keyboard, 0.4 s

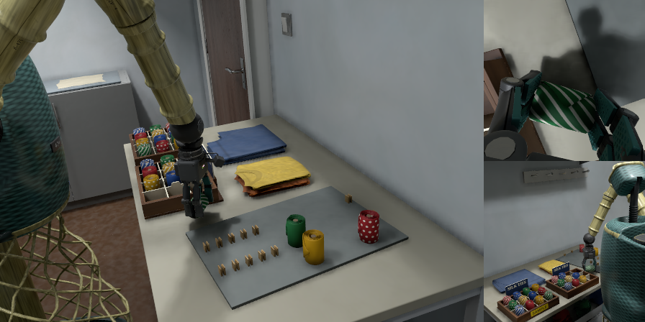R -174 578 1024, 1 100 0, -26 0 -97, 69. Base. Camera 630, -4 41 91, 100 9 0

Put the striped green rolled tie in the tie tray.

> a7 s3 q13 x5
